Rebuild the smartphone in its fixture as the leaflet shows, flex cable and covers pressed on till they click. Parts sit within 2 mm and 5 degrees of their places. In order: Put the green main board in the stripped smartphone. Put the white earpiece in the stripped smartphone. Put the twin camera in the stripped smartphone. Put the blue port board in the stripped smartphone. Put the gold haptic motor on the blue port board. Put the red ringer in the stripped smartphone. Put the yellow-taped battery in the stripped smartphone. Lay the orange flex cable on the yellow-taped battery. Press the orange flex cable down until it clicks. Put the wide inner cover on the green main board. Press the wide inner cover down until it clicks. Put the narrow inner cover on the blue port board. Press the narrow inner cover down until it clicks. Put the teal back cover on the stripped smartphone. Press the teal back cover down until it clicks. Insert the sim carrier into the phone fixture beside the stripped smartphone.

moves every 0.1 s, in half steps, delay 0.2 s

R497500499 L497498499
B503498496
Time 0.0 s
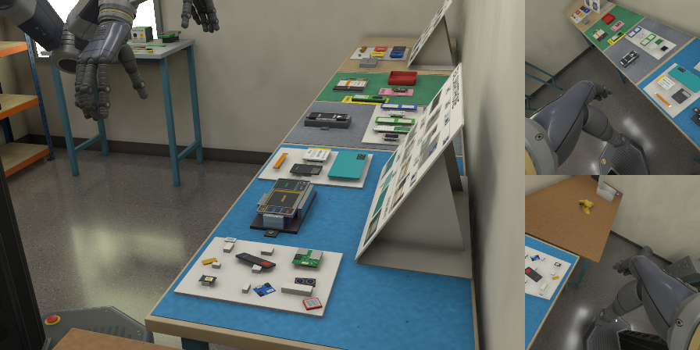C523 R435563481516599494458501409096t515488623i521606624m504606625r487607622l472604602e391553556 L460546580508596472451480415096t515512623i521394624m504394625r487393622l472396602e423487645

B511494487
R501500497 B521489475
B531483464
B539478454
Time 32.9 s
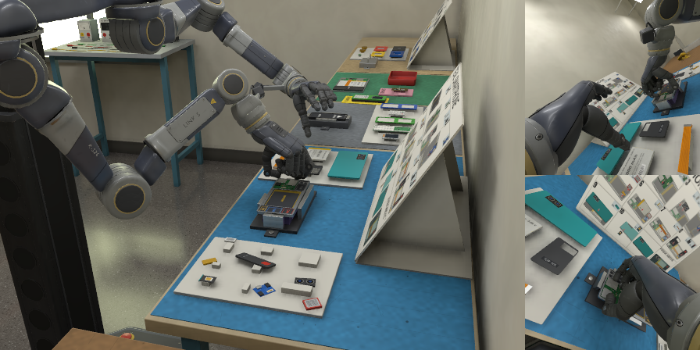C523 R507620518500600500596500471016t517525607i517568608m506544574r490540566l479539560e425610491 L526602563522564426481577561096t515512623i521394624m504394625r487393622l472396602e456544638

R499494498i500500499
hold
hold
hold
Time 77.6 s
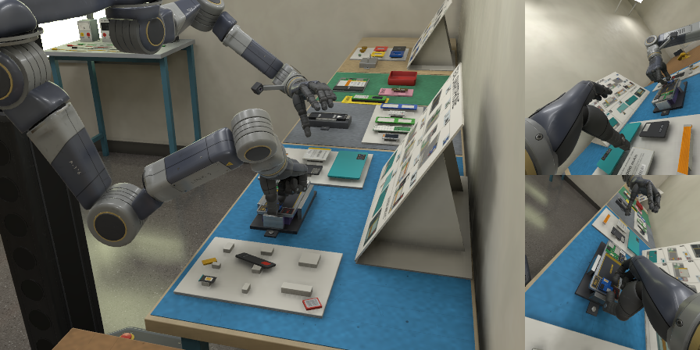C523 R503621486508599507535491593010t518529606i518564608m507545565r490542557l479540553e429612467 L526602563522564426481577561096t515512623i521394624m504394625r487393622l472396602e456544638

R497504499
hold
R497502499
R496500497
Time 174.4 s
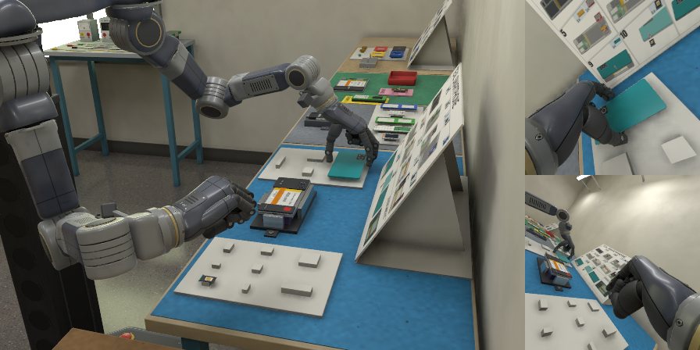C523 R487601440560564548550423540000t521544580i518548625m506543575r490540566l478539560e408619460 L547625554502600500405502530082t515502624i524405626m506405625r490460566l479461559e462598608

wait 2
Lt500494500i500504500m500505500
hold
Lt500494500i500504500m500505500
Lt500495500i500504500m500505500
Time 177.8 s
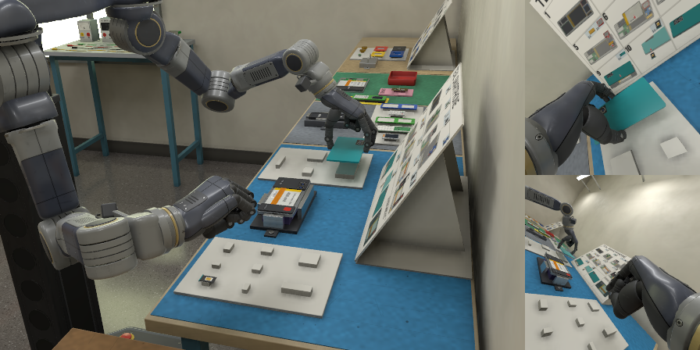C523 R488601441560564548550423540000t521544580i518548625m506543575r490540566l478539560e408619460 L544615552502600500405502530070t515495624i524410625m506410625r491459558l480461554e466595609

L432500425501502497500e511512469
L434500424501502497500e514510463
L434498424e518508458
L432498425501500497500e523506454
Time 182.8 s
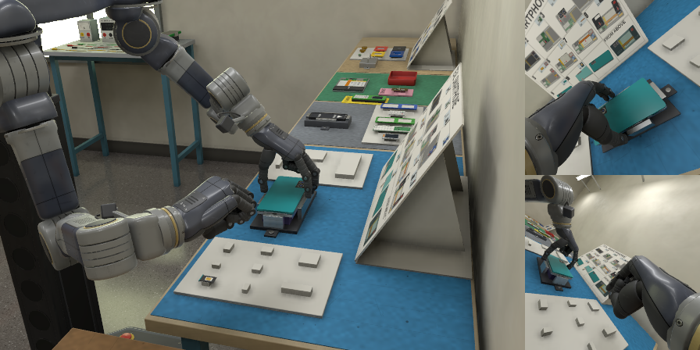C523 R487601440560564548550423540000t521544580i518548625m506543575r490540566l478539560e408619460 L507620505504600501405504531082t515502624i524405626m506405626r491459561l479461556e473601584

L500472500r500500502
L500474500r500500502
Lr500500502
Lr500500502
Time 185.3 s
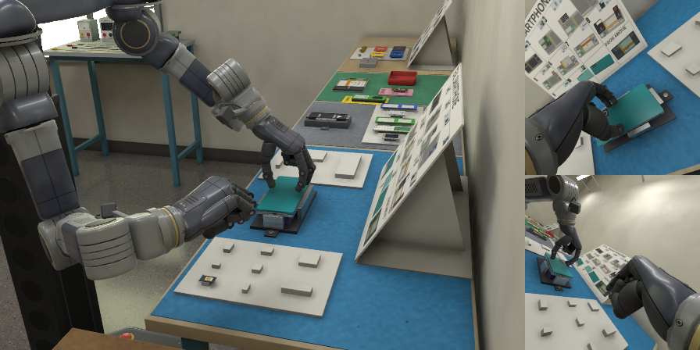C523 R487601440560564548550423540000t521544580i518548625m506543575r490540566l478539560e408619460 L506615503501600501405501530045t515483625i524423625m506423625r490460566l479461559e477598582

L499502498
hold
L497502499
L497504499
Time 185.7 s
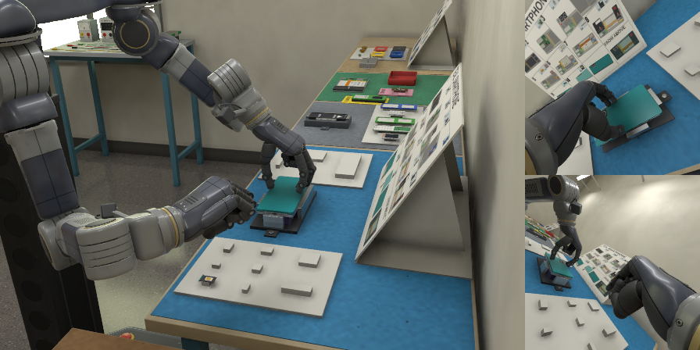C523 R487601440560564548550423540000t521544580i518548625m506543575r490540566l478539560e408619460 L506616502500600500405500530048t515484625i524422626m506422625r490460566l479461559e477599581

L498510501
L498512501
L499514503
L499520503501500502500
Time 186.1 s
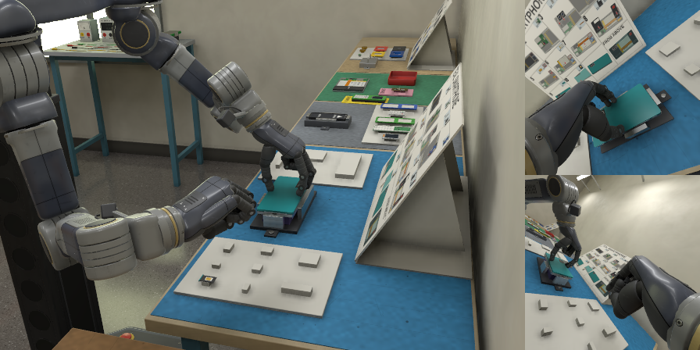C523 R487601440560564548550423540000t521544580i518548625m506543575r490540566l478539560e408619460 L506617502500600500405500530048t515485625i524421626m506422625r490460566l479461559e476599581

L496524502
R500500500 L496528502
L496534502
hold
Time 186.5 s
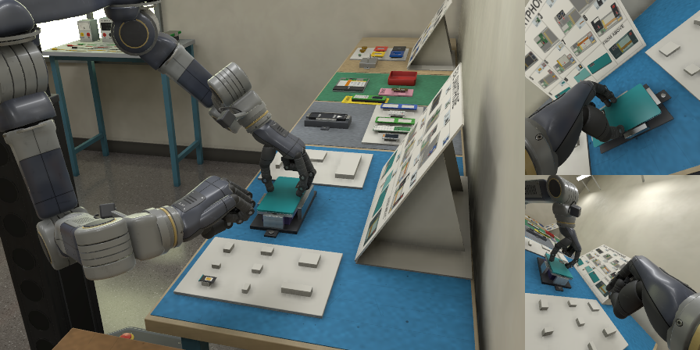C523 R487601440560564548550423540000t521544580i518548625m506543575r490540566l478539560e408619460 L506617502500600500405500530048t515485624i524422625m506422625r490460566l479461559e475599581

L496534502t500499500
Lm501499501
hold
L496532502t500503501i500494501m501493501
L496516502t500506501i500491500m501490501
L496500502t500507501i500489500m501488501
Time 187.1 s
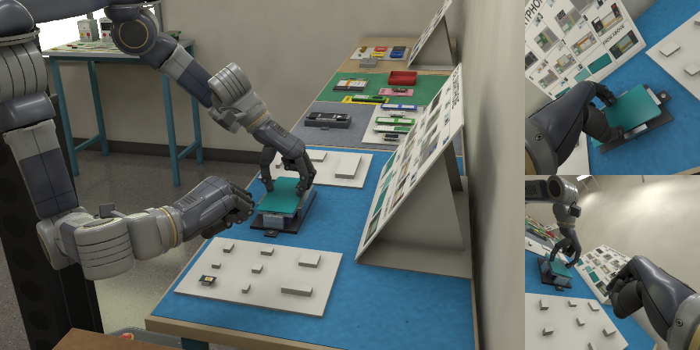C523 R487601440560564548550423540000t521544580i518548625m506543575r490540566l478539560e408619460 L506618502500600499405501530048t515486624i524422625m506423625r490460566l479461559e475600581

L499480503t500509501i500489500m500490501e514486497
L499462503t500504500i500496500m500492501
L496464502t500500499i500502500m499501500
L496480502i500504500m500504499
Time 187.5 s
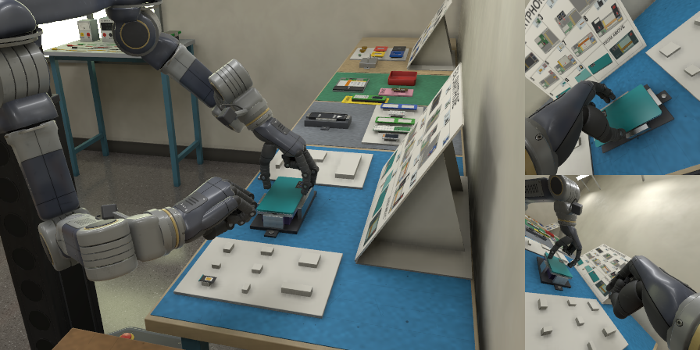C523 R488601440560564548550423540000t521544580i518548625m506543575r490540566l478539560e408619460 L506615502499600501405499530067t515493625i524411625m507411626r490460566l479461559e477599581

Lm500505499
L498498501t500499500
hold
hold
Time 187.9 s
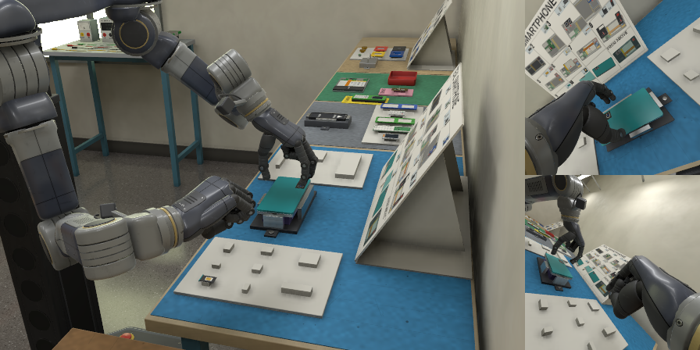C523 R487601440560564548550423540000t521544580i518548625m506543575r490540566l478539560e408619460 L506611502500600500405500530062t515492624i524415625m507414625r490460566l479461559e479596579

hold
Rt500500508i499508502
Rt498491529i497527504
Rt496467543i497546502
Rt495449533i499549497
Rt497454514i500534495l501500500
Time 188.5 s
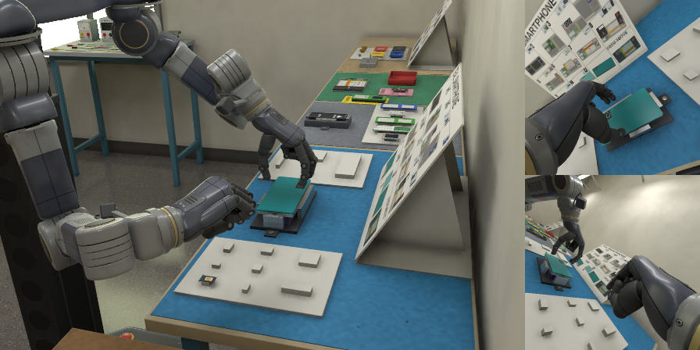C523 R487601440560564548550423540000t520544591i517556627m506543575r490540566l478539560e408619460 L506611502500600500405500530061t515491624i524415625m507415625r490460566l479461559e479596579

Rt498473500
Rt499490498
hold
hold
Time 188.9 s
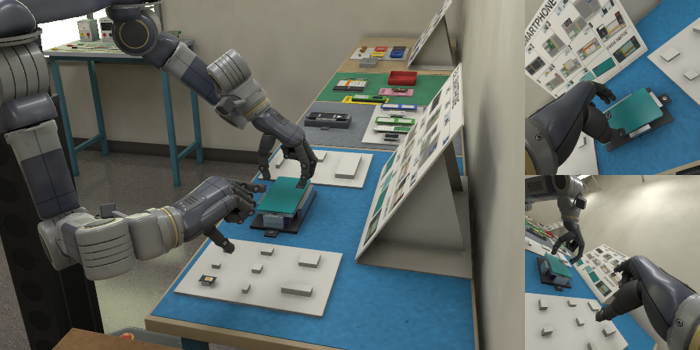C523 R487601440560564548550423540068t515490624i515604624m506543575r490540566l479539560e408619460 L506611502500600500405500530061t515491624i524415625m507415625r490460566l479461559e479596579

R496502502496498502500t500506501i500493501 L499500519494504480500
R494506501494496506500t500511501i500488501 L499500537486508462500
R492506502493494508500t500514500i500488501 L499498544483510457500e429536588
R491506500492492511500t500512495i500492498 L499498544483510457500e419528594
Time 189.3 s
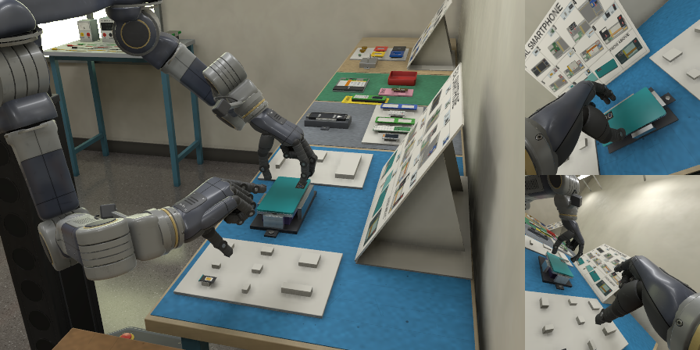C523 R487602440558566548551425542064t515492624i515600626m506543575r490540566l479539560e408619460 L506611504510600498406510532061t515491624i524415625m507415625r490460566l479461559e477598582

R492510498491490509500t500512489i500491489 L499500541481510456500e410516598
R490512499490490510500t501512484i501488483 L500500538482510458500e414498601
R490512499489490513500t501510487i501490485 L499500541482510458500e422478596
R490512499489488513500t501513492i501491492 L499502541481508460500e427468589
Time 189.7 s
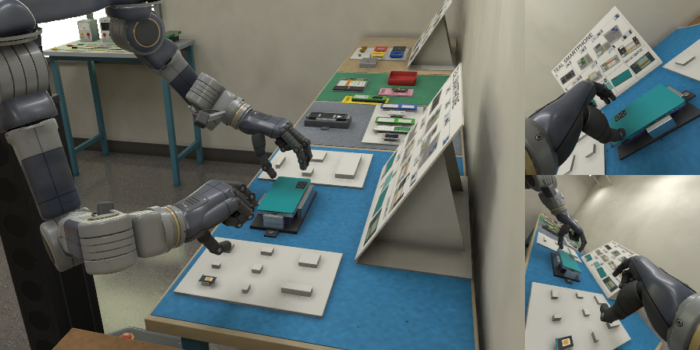C523 R485604440550572547553431550039t515510617i515584619m506543575r490540566l479539560e410618457 L508611513541589483418545535061t515491624i524415625m507415625r490460566l479461559e459604602

R491512500490488510500t501510497i501490498 L498504539480508463500
R491510500489490508500t501511499i501489499 L500506538480510463500e433470557
R488510499490490510500t500504499i501495498m500500499r500501499l500500499 L502508538480510463500e462464548
R490510499490490510500t499494500i500499500l501500500 L501506536481510465500e500456538
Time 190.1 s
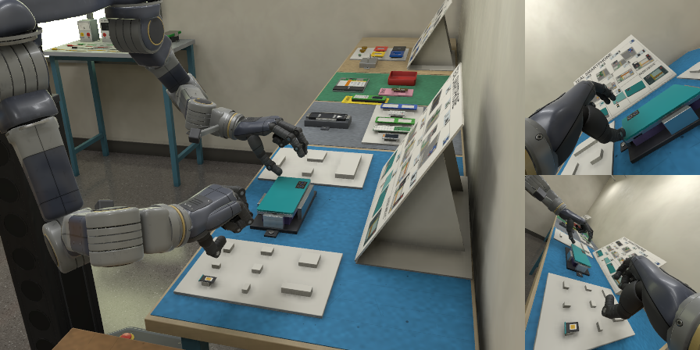C523 R483607439540580544554440560018t517524606i517570608m506543575r490540566l479539560e413616454 L509610521564570468437572531061t515491624i524415625m507415625r490460566l479461559e442599621

R491512500490490510500t500501500i500498500m500501500l500500501e498494483 L501504536481510465500e534450529
R491514500485488510500t500501500i500498501l500500501e492494477 L506502554483508473500e547436532
R488516499483486511500r500500501e494494476 L509498577489506483500
R484516500483486511500t501503500e494494476 L514498594
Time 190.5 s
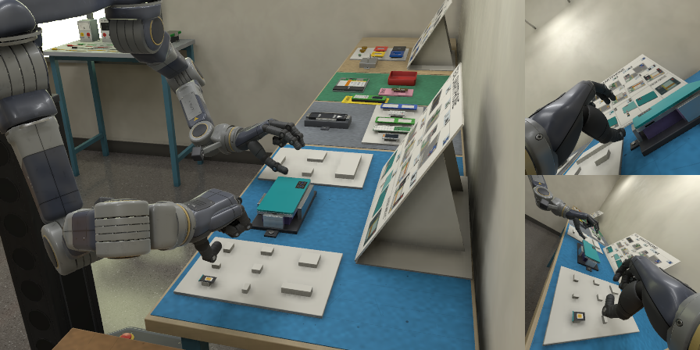C523 R481610439530587540553450568015t517525606i517567607m506543574r490541566l479539560e414615451 L510611529577546456461589524061t515491624i524415625m507415625r490460566l479461559e440589630

R484516500482486512500t501509497i502490496m500500499r500500499l500500499e489494472 L516500602e471436538
R487516500482486512500t501500500i500499500m500500501r499500500e486492469 L514498585e465454528
R486518499482486512500t501504499i501495498m500500499r500500499e484492470 L511500562e475468518
R486520499481486510500t500497502i499504502m500500501r500500501e484492470 L506500536
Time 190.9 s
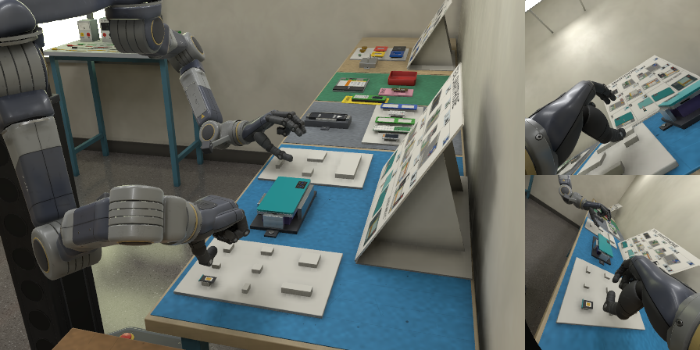C523 R478614438518594530549465580006t518532605i518561606m506544573r490541566l479539560e412614445 L513611550578541453466591522061t515491624i524415625m507415625r490460566l479461559e440573638

R486520499481484510500e485492472
R486518499482484509500e487490475
R484516500481486508500e489492479
R485516501481488508500e491494482
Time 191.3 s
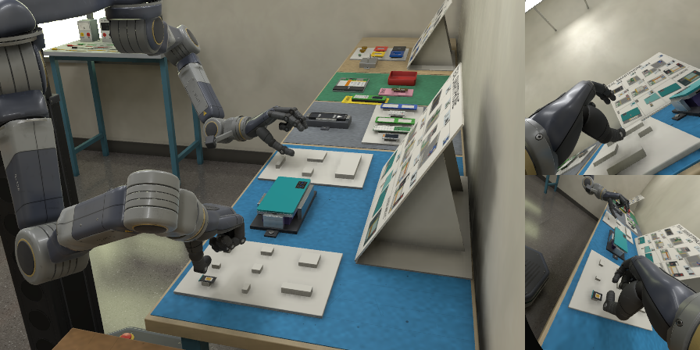C523 R474619438508598517541481589009t518530606i518564608m506544574r490540566l479539559e408612439 L514611556578541453465591522061t515491624i524415625m507415625r490460566l479461559e437568641

R488514502483488507500e492494486
R491512500487490505500e494494489
R493510499490492503500e495496491
R495508498494494501500e494498492
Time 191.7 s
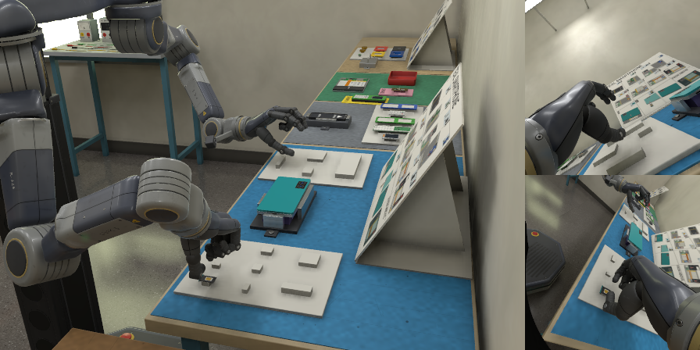C523 R471623437501600503532496595010t518529607i518564608m506544574r490540566l479539559e406611434 L514611556578541453465591522061t515491624i524415625m507415625r490460566l479461559e437568641

R496506500496498500500e494498492
R496506502e492498493
R498506501500500500500e493496495
R498504501e494496492
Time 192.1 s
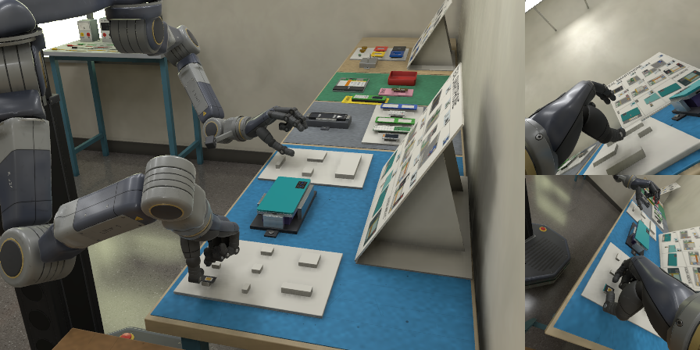C523 R471624437500600500530500595010t518529607i518564608m506544574r490540566l479539559e405610433 L514611556578541453465591522061t515491624i524415625m507415625r490460566l479461559e437568641

R498502501e494496492
R497502499e494496492
Re495496491
hold
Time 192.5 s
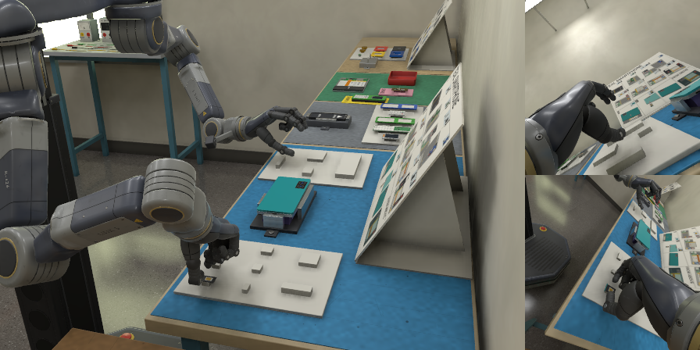C523 R471625437500600500530500596010t518529607i518564608m506544574r490540566l479539559e403610432 L514611556578541453465591522061t515491624i524415625m507415625r490460566l479461559e437568641

hold
hold
hold
R498508501e494498497
R498516501e491498496
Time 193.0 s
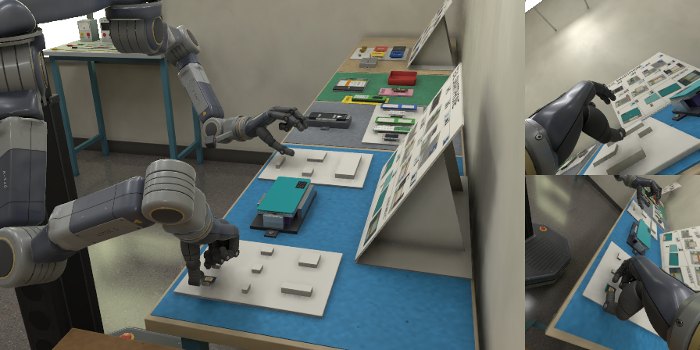C523 R471626437500600500530500595010t518529607i518564608m506544574r490540566l479539559e402609430 L514611556578541453465591522061t515491624i524415625m507415625r490460566l479461559e437568641

R497516499e491498496
R499512498e493498495
Re495498496
R498500501
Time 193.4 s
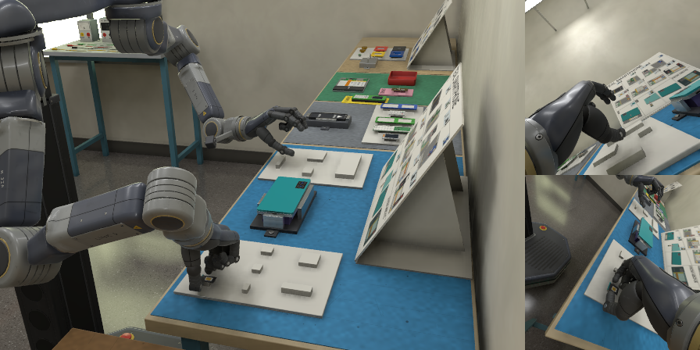C523 R470629437500600500530500596010t518529607i518564608m506544574r490540566l479539559e401609430 L514611556578541453465591522061t515491624i524415625m507415625r490460566l479461559e437568641

hold
R498500501
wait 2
Rt500505500i501495500
hold
Ri501495500
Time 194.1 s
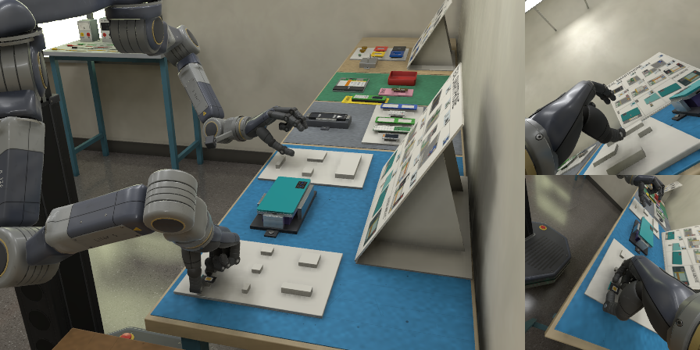C523 R471629437500600500530500595010t518529607i518564608m506544574r490540566l479539559e400609429 L514611556578541453465591522061t515491624i524415625m507415625r490460566l479461559e437568641

Rt500502500i500495500
Rt500499499i500498499m500500499r500500499
Rt500501498i500497498m500500497r500500497l500501498
R497496499l501500497
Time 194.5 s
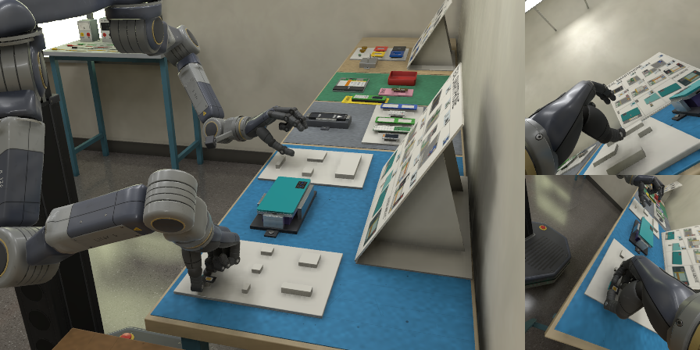C523 R471629437500600500530500595004t518533607i519560609m506544574r490540566l479539559e400609429 L514611556578541453465591522061t515491624i524415625m507415625r490460566l479461559e437568641

R497490499t500504499i500496499m500500497r500500497l501501497e499492489
R498484501m500500497r500500497l501501498e498488483
R498478501m500500497r500500497l500500498e500486479
R498480501m500500497r500500497l500500498e500488484
